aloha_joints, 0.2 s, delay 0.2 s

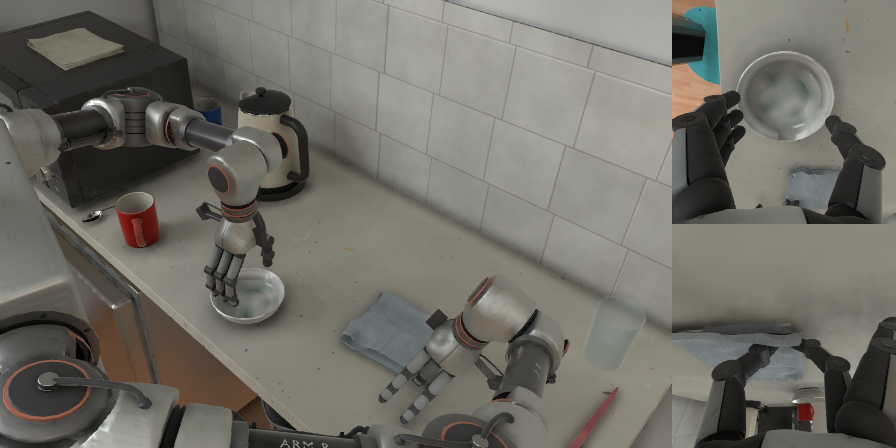R joints 74 35 -93 66 -72 70 6, 608 -165 20, -13 39 -91, -95 -32 0, 12, tips 0 -16 145, 23 102 130, 0 14 147, -23 103 129. L joints 67 39 -75 114 -106 97 93, 428 147 77, 0 0 -100, 93 37 0, 98, tips 0 60 145, 23 -57 147, 0 -56 147, -23 -55 147. Torso joints 753. Base. Camera 108 -647 857, 43 66 -61, 84 -54 1
[1.165, 0.675, -1.303, 1.985, -1.853, 1.699, 1.626, 0.77, 0.000, 0.060, 0.145, 0.023, -0.057, 0.147, 0.000, -0.056, 0.147, -0.023, -0.055, 0.147, 1.300, 0.617, -1.629, 1.157, -1.255, 1.214, 0.096, 0.09, 0.000, -0.016, 0.145, 0.023, 0.102, 0.130, 0.000, 0.014, 0.147, -0.023, 0.103, 0.129, 0.753, 0.000, 0.000, 0.000]

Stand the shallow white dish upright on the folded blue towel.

[1.165, 0.674, -1.303, 1.983, -1.853, 1.699, 1.625, 0.84, 0.000, 0.069, 0.144, 0.023, -0.066, 0.146, 0.000, -0.066, 0.146, -0.023, -0.065, 0.146, 1.298, 0.616, -1.629, 1.153, -1.255, 1.214, 0.094, 0.11, 0.000, -0.017, 0.146, 0.023, 0.104, 0.128, 0.000, 0.015, 0.148, -0.023, 0.104, 0.129, 0.753, 0.000, 0.000, 0.000]
